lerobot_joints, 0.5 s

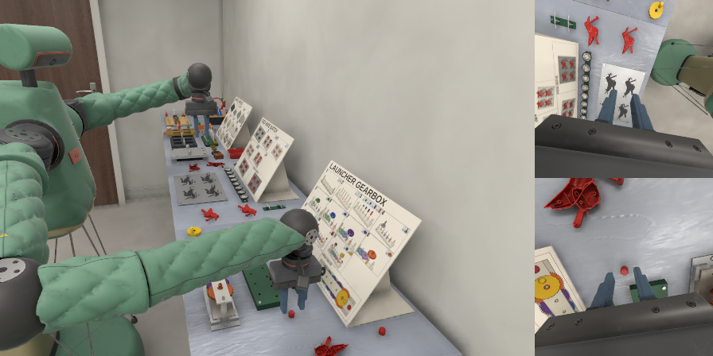R joints 71 78 -75 100 -95 86 -70, 701 -613 34, 0 0 -100, -100 -3 0, 34. L joints 99 38 -77 124 106 -101 1, 568 53 291, 0 0 -100, -100 -3 0, 25. Torso joints 574. Base. Camera 449 -1209 613, 27 89 -37, 96 -28 3
{"right_j1.pos": 70.8, "right_j2.pos": 77.5, "right_j3.pos": -75.5, "right_j4.pos": 99.9, "right_j5.pos": -95.0, "right_j6.pos": 86.2, "right_j7.pos": -70.0, "right_grip.pos": 31, "left_j1.pos": 98.6, "left_j2.pos": 37.7, "left_j3.pos": -77.1, "left_j4.pos": 124.5, "left_j5.pos": 105.7, "left_j6.pos": -100.6, "left_j7.pos": 0.5, "left_grip.pos": 23, "t1.pos": 574.2, "forward.pos": 0.0, "left.pos": 0.0, "turn_left.pos": 0.0}

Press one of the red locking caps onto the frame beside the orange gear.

{"right_j1.pos": 69.6, "right_j2.pos": 77.1, "right_j3.pos": -75.9, "right_j4.pos": 99.5, "right_j5.pos": -95.8, "right_j6.pos": 85.0, "right_j7.pos": -69.4, "right_grip.pos": 31, "left_j1.pos": 98.6, "left_j2.pos": 37.7, "left_j3.pos": -77.1, "left_j4.pos": 124.5, "left_j5.pos": 105.7, "left_j6.pos": -100.6, "left_j7.pos": 0.5, "left_grip.pos": 23, "t1.pos": 574.3, "forward.pos": 0.0, "left.pos": 0.0, "turn_left.pos": 0.0}
